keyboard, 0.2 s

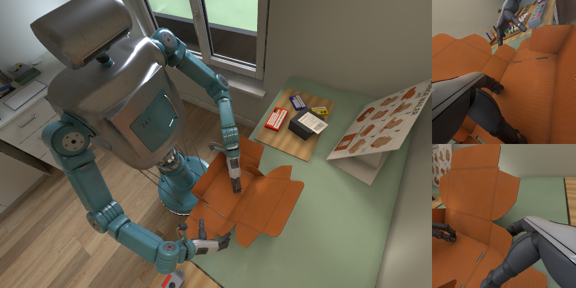R -127 819 131, 13 69 72, 86 29 -43, 96, tips 15 -12 123, 22 108 123, 4 106 125. L -50 862 347, -12 99 -8, -25 4 97, 96, tips 15 12 122, 21 -106 124, 4 -105 125. Base. Camera 1638, -12 84 53, 99 15 0

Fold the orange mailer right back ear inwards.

R> a16 r3 w10 k3 q6 l2 L> x8
